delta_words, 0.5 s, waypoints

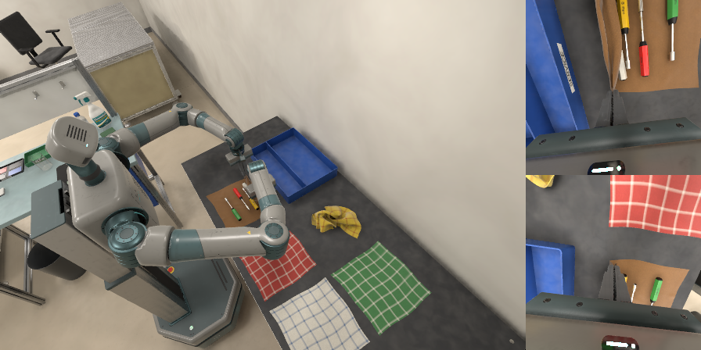R -137 1092 721, 0 100 0, -86 0 -51, 2. L -248 1096 930, 0 100 0, -86 0 -51, 2. Base. Camera 1150, -10 77 63, 99 13 0

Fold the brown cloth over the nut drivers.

R right 28 down 17 away 15 tipaway 0 close 2 L right 22 down 14 away 14 tipaway 0 close 2 B500500500
